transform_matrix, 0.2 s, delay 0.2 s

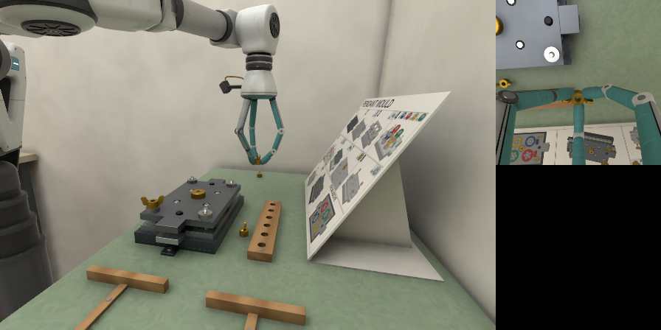R 655 -351 934, 1 0 -100, 93 38 1, 12, tips 0 -12 198, 10 6 198, -11 7 199. Base. Camera 414 -879 1066, 37 90 -24, 93 -38 2
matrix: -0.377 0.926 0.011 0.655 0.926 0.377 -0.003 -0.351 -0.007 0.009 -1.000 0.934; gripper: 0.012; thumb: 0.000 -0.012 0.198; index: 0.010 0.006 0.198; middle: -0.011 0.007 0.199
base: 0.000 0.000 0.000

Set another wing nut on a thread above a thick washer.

matrix: -0.865 0.502 0.002 0.594 0.502 0.865 -0.002 -0.352 -0.003 0.000 -1.000 0.932; gripper: 0.000; thumb: 0.000 0.002 0.193; index: -0.009 -0.005 0.190; middle: 0.009 -0.006 0.190
